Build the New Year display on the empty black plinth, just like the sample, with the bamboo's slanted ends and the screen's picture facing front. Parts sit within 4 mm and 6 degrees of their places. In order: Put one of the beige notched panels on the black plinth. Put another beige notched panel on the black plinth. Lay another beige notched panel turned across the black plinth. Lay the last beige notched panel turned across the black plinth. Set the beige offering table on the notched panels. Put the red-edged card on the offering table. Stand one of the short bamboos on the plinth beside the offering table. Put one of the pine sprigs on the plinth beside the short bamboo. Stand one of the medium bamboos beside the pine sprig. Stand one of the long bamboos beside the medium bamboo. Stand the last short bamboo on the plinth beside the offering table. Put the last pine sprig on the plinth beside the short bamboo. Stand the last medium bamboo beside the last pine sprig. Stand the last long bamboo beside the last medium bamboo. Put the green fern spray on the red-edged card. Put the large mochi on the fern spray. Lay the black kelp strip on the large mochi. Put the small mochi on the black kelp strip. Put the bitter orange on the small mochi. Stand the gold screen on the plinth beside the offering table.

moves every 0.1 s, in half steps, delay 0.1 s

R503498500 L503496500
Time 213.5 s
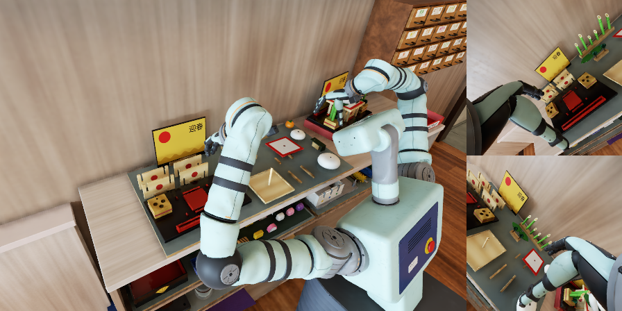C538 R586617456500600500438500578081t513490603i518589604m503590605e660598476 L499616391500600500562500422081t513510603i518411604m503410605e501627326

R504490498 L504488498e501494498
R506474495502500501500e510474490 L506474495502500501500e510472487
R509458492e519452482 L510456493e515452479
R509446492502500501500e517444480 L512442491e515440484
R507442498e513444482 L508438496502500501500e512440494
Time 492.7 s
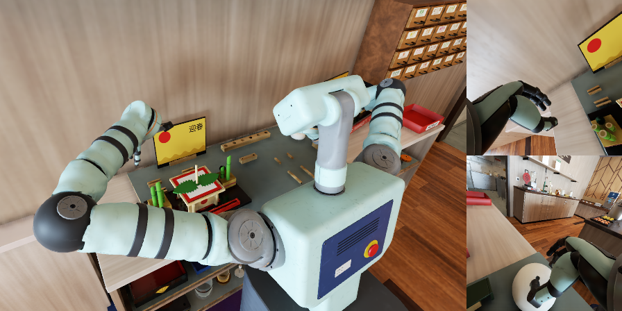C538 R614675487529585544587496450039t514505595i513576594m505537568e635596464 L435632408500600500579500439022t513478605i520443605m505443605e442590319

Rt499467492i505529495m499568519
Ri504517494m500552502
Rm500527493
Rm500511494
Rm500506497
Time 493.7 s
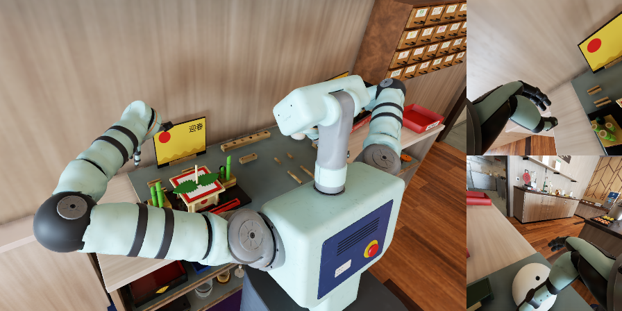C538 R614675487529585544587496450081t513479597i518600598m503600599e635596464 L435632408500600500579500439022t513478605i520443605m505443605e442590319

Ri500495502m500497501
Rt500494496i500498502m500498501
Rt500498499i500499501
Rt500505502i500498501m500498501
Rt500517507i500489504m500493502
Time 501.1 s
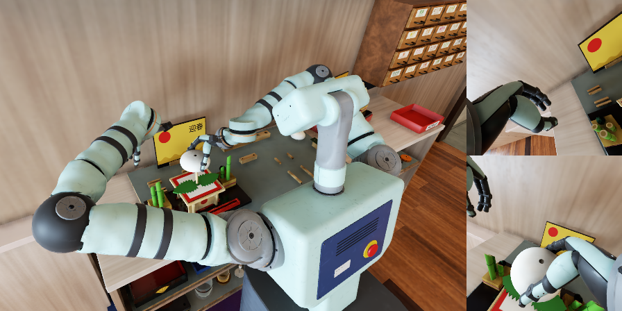C538 R478642425455586475450498586081t513490603i518587605m503588605e570584454 L434632408500600500579500439022t513478605i520443605m505443605e442590319

R506496501
hold
Rt501543501m503484501
hold
hold
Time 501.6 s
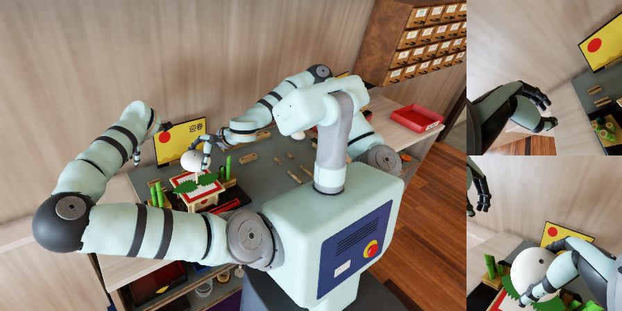C538 R479642425455586475450498586081t513489603i518587605m503588606e570584454 L434632408500600500579500439022t513478605i520443605m505443605e442590319

R504494498502500497500
R505496496503500495500
R505498499
R504502500
R503504499
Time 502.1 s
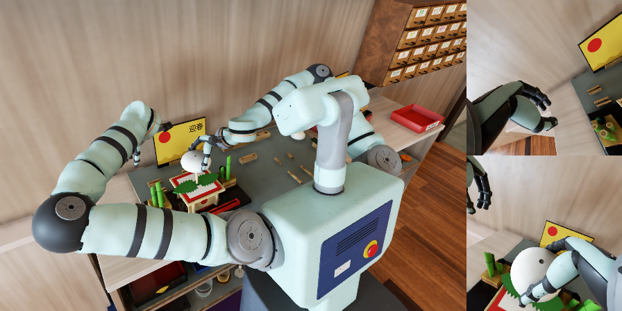C538 R479643425457587477450498586081t513489603i518587605m503588606e570583453 L434632408500600500579500439022t513478605i520443605m505443605e442590319

R503508499
R503520499
R503532499
R504540498
R504546500500500500500
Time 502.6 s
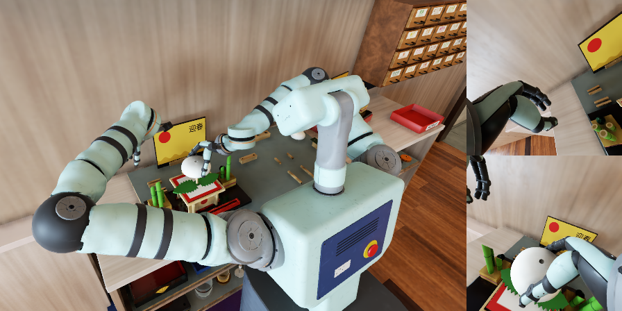C538 R479650425457587477450498586081t513489603i518587605m503588606e568586454 L434632408500600500579500439022t513478605i520443605m505443605e442590319

R504548500
R504544498
R503532499
R503520499
R504510500
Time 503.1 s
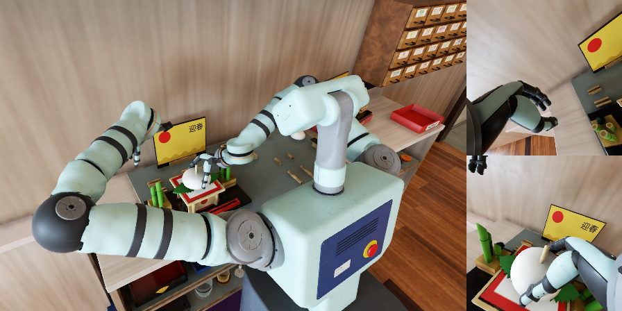C538 R479662425457587476450498586081t513490603i518587605m503588606e564594455 L434632408500600500579500439022t513478605i520443605m505443605e442590319

R504502500
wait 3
R503496499t501521504i498486503m501492501
Rt499500500i500499500m500500501
Rt500499500i500501500m500501500
Rt500499499i500502499m500502499
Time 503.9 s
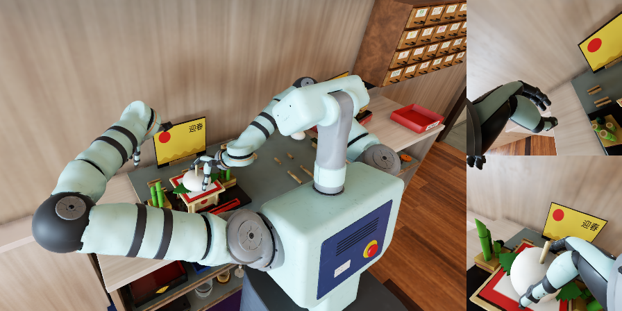C538 R479663425457587476450498586081t512487602i518588605m503589606e563595456 L434632408500600500579500439022t513478605i520443605m505443605e442590319

Rt501499499i500502499m500502498
Rt500498499i500502499m500503498
Rt500495498i500507497m500506497
Ri500505497
Rt500499499
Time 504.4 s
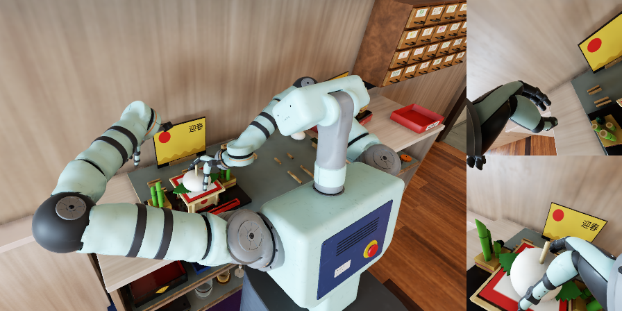C538 R479663425457587476450498586081t512483601i518593602m503594603e563595456 L434632408500600500579500439022t513478605i520443605m505443605e442590319

hold
hold
Ri499500500
hold
hold
R503486499
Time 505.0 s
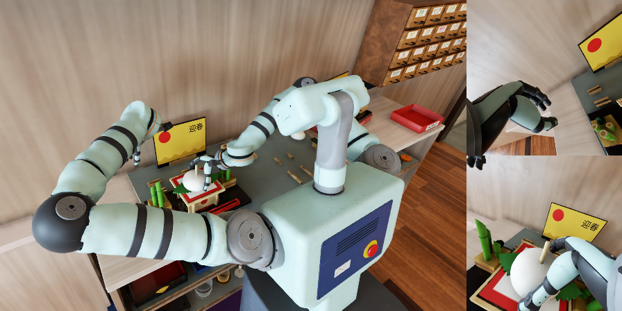C538 R479663425457587476450498586081t512484600i518595601m503596602e563595456 L434632408500600500579500439022t513478605i520443605m505443605e442590319

R503466499
R507440504501500498500t501505503i500496503m501494503
R516416512
R535416535501500498500t500506503i500494503
R560438563503500495500t500506502i500495502
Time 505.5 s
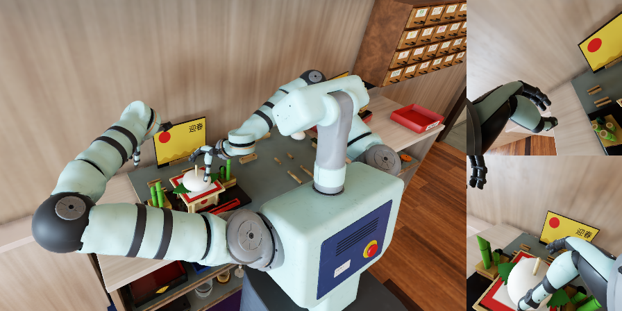C538 R480651426458588477450498586081t513486602i517593603m504592604e569587455 L434632408500600500579500439022t513478605i520443605m505443605e442590319

R579466583504500493500t500511503i500492503m500496501
R585488592504500493500t500503501i500498501m500499500
R585504592505500491500t500507502i500496502m500496501
R587514588506500490500t500495499i500503499m500501500
R591518586505498487500
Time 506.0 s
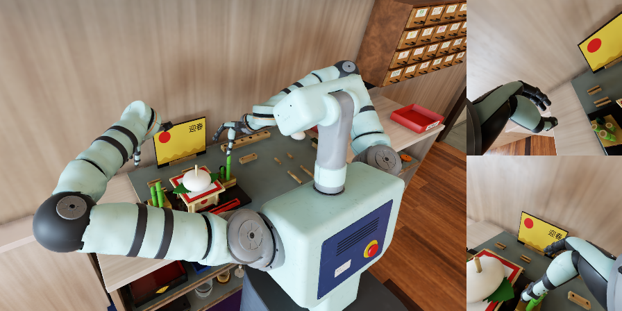C538 R501643448462590480450498586080t513494605i517586605m504588605e595584464 L434632408500600500579500439022t513478605i520443605m505443605e442590319

R591518586505498487500
R593518582507500488500
R595518579508500486500
R596518577508500486500e581514487
R598518574508500486500e578512481
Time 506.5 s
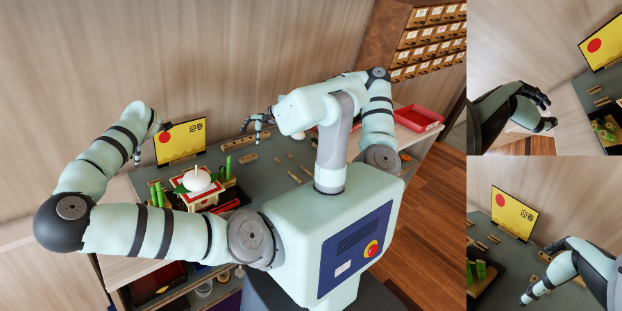C538 R527649471473595485448499586081t513490603i517589604m504589606e623589465 L434632408500600500579500439022t513478605i520443605m505443605e442590319

R600518570508500486500
R602518567508500486500
R604518563507500488500
R605518562507500488500
R606518557507500488500
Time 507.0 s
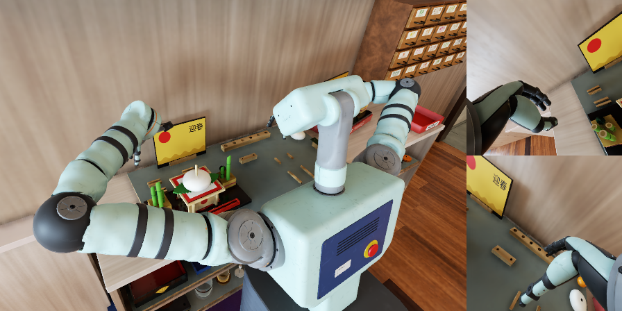C538 R555655491484598491448499585081t513490603i517589604m504589606e646595458 L434632408500600500579500439022t513478605i520443605m505443605e442590319

R609518555507500488500
R610518553507500488500
R609520552506500490500
R608526549505500491500
R605534545505500491500
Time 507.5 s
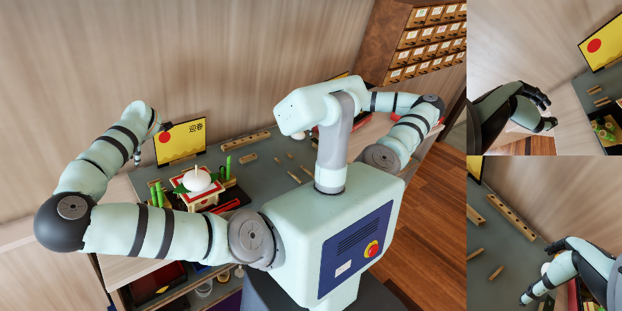C538 R586661506494600497447499585081t513490603i517589604m504589606e661602447 L435632408500600500579500439022t513478605i520443605m505443605e442590319

R591544539504500493500
R567554528503500495500
R543552518503500495500
R519540507
R505524499
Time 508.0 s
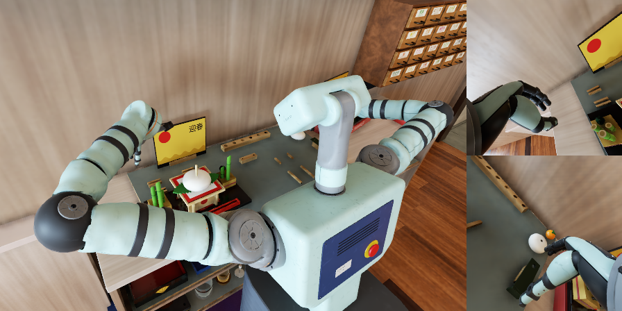C538 R608675516500600500447500585081t513490603i517589604m504589606e665604444 L435632409500600500579500439022t513478605i520443605m505443605e442590319

R501510498
hold
hold
hold
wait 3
R498496496
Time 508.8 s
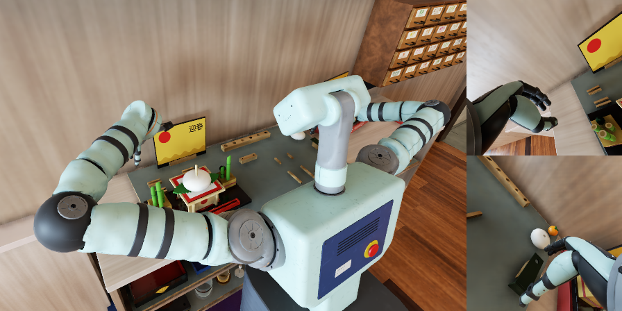C538 R609679516500600500447500585081t513490603i517589604m504589606e664605445 L435632409500600500579500439022t513478605i520443605m505443605e442590319

hold
hold
hold
R498510496
R498522496
R499522497
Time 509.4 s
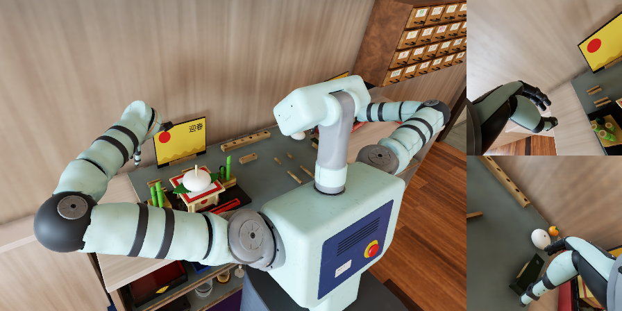C538 R608680516500600500447500585081t513490603i517589604m504589606e664605445 L435632408500600500579500439022t513478605i520443605m505443605e442590319

R499516497
R500508496
hold
hold
Rt500504501i500498501m500498500
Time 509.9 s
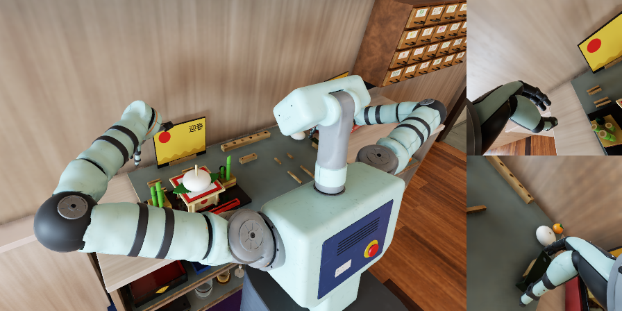C538 R608684516500600500447500585081t513490603i517589604m504589606e663605447 L435632408500600500579500439022t513478605i520443605m505443605e442590319

Rt500506501i500496501m500496500
Ri500496501
Ri500495501m500496500
Rt500502500i500495500m500496500
Rt500502500m500496500
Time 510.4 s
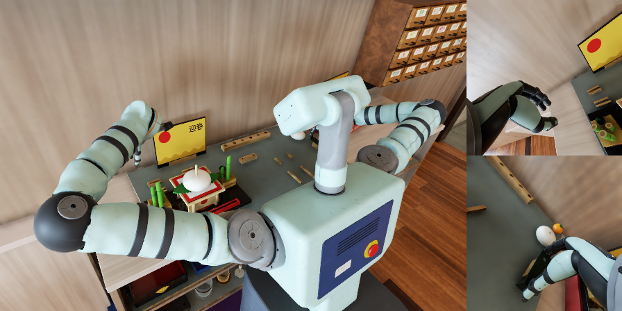C538 R608684516500600500447500585076t513495604i517583606m504584605e663605447 L435632409500600500579500439022t513478605i520443605m505443605e442590319

Rt500501501i500502500m500496500
Rt500497500m500495500
Rt500498500i500499500m499500500
Rt500504501i500494500
Rt500509502i500492501m500499500
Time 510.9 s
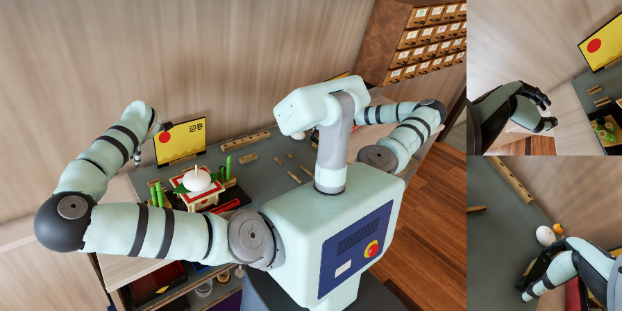C538 R608684516500600500447500585075t513494605i517582606m503580605e663605447 L435632409500600500579500439022t513478605i520443605m505443605e442590319

hold
R501494498
R501484498
R501472498i500495500
R499466497
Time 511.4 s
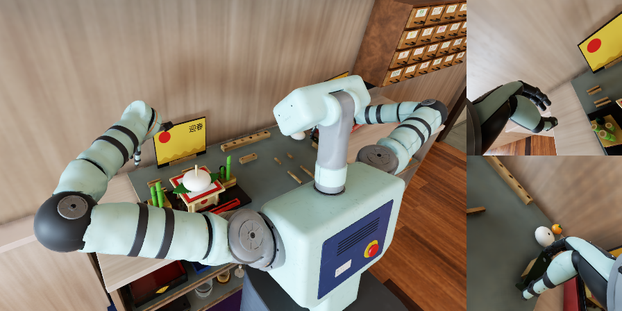C538 R608682516500600500447500585071t513497605i518580606m504581605e663605446 L435632409500600500579500439022t513478605i520443605m505443605e442590319

R499468497
R501478498
hold
hold
hold
R498474496502506501500
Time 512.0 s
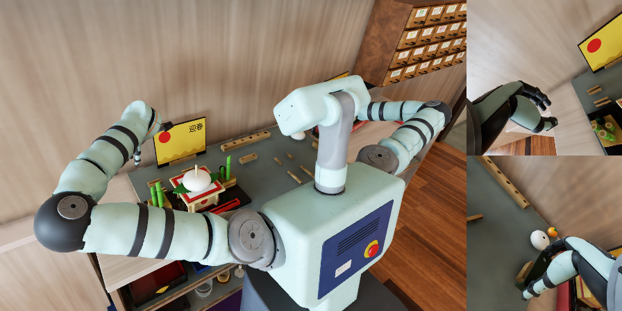C538 R608677516500600500447500585071t513496605i518580606m504581605e665605444 L435632409500600500579500439022t513478605i520443605m505443605e442590319

R489448491500514500500
R467426474498530499500
R443414460498546499500
R424420448500562500500
R413434440500574500500
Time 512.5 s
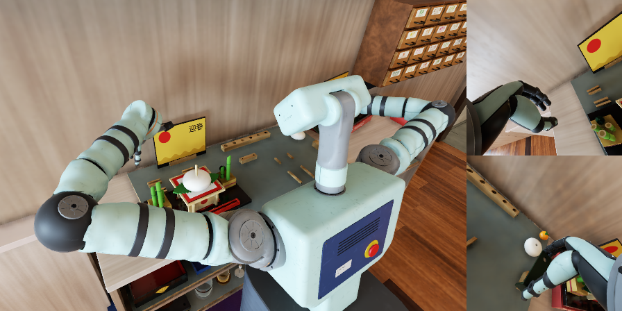C538 R601663511500600500467501594071t513496605i518580606m504581605e665603443 L435631408500600500579500439022t513478605i520443605m505443605e442590319

R410450440500578500500e408462574
R413462442498580499500e384452576
R419466444498580499500
R423472446498580499500t501506501m499498500
R425474447498580499500
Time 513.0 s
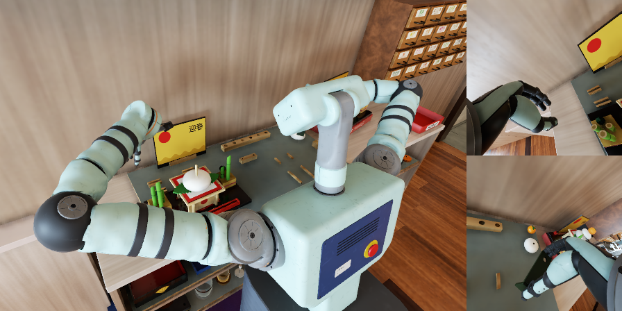C538 R577650496499600499539501592071t513496605i518580606m504581605e641593460 L434632409500600500579500439022t513478605i520443605m505443605e442590319

R427476446498580499500
R427476446498580499500
R428478449498580499500e380480499
R428478449497580501500e388484490
R426476448499578502500e396488483
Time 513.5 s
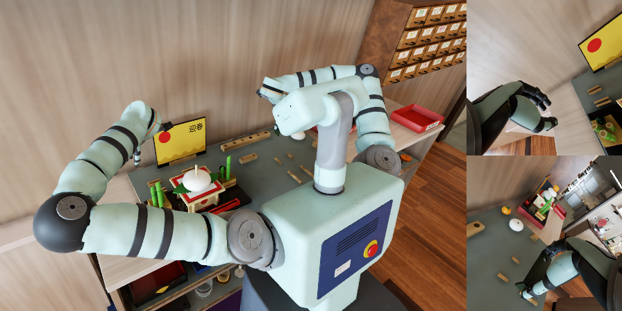C538 R557644482499600499592501538071t514496605i518580606m503580605e607585465 L434632408500600500579500439022t513478605i520443605m505443605e442590319

R426474448499578502500e406486475
R425474447499578502500e410490471
R419474441501580503500e422504475
R414472438501578503500e429516479
R407472437499574502500e428528481
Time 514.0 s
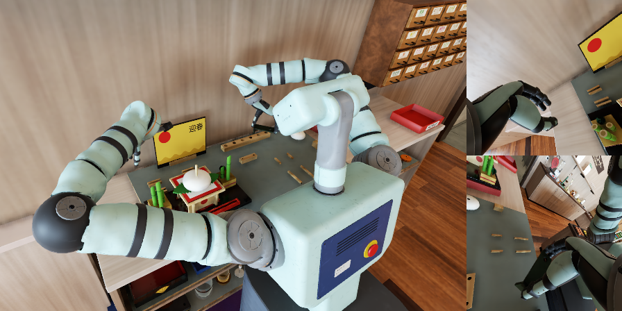C538 R534637467498600501593502463071t514496605i518580606m503580605e582582459 L434632408500600500579500439022t513478605i520443605m505443605e442590319

R404474435499568502500
R417486440501552503500
R435502453500534504500
R463520472498518503500
R487528490499508502500
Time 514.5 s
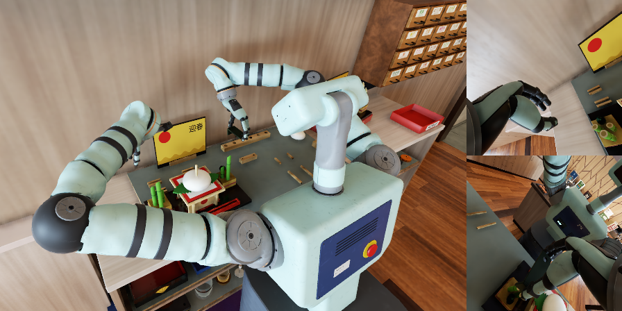C538 R510633451499600503560503420071t514496605i518580606m503580605e565590454 L434632408500600500579500439022t513478605i520443605m505443605e442590319

R500520500
R504508500
R505500499501500503500
R504498498
Rt499506501i500494501m501498500
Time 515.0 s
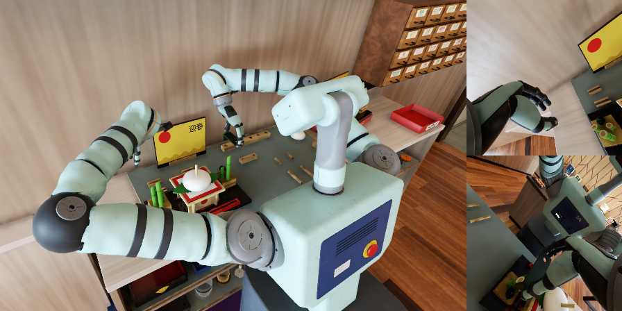C538 R508638450498600503556503418071t514496605i518580606m503580605e564594455 L434632408500600500579500439022t513478605i520443605m505443605e442590319

hold
hold
hold
R505498499
R507498500
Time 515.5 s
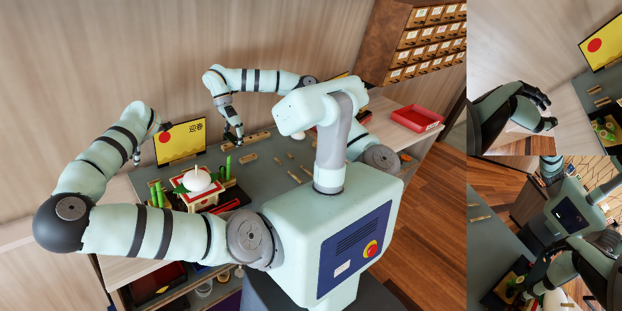C538 R507638450498600503557503418071t513496605i518579606m504580605e564594456 L434632408500600500579500439022t513478605i520443605m505443605e442590319

R507498500
hold
R505498499
hold
R504498498
B500507500
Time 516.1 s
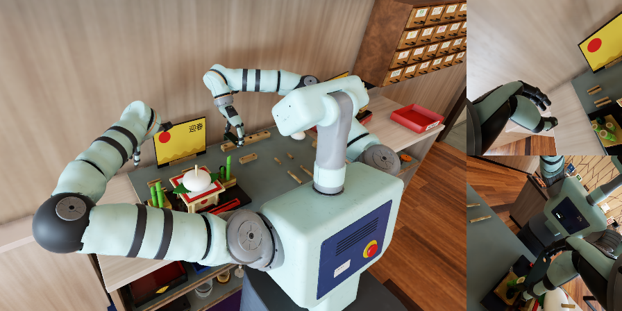C538 R508638451498600503557503418071t513496605i518579606m504580605e565594456 L434632408500600500579500439022t513478605i520443605m505443605e442590319

Rt501507501i499495500 B500520500
B499534501
B499546501
B499553501
B499554501
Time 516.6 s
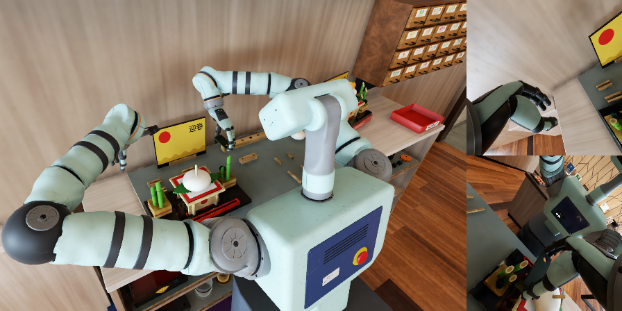C538 R497638443498600502557503418071t513496605i517579605m504580605e553594448 L423631401499600500579500439022t513478605i520443605m505443605e431590311

B499549501
B500539501
B500525500
hold
hold
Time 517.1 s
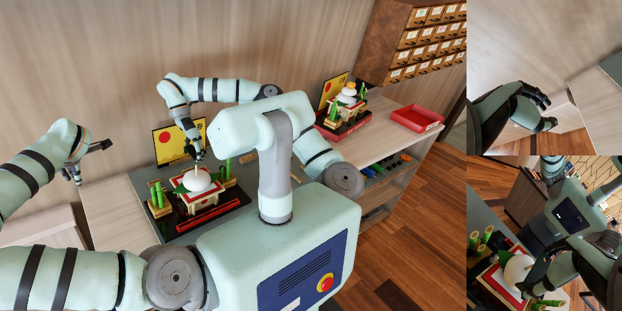C538 R475638429499600503557503418071t513496605i517579605m504580605e534594436 L402632387500600500579500439022t513478605i520443605m505443605e411590299

hold
hold
hold
hold
hold
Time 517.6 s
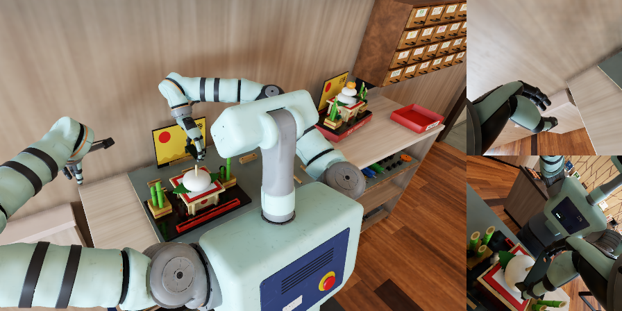C538 R476638430498600503557503418071t513496605i517579605m504580605e533594435 L403632387500600500579500439022t513478605i520443605m505443605e411590298

hold
hold
hold
R502484497
R502472497
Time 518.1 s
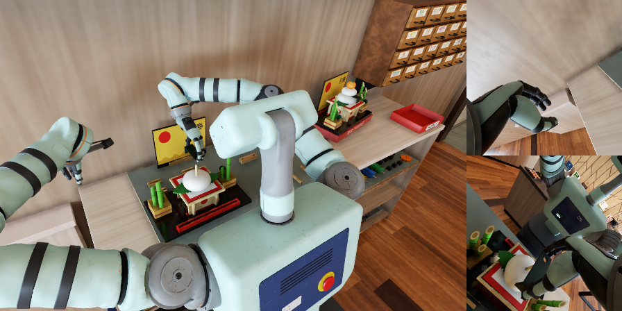C538 R477638430498600503557503418071t513496605i517579605m504580605e533594435 L403632387500600500579500439022t513478605i520443605m505443605e411590298

R504486498
R505510499
R504532500
R504544500
R504536498
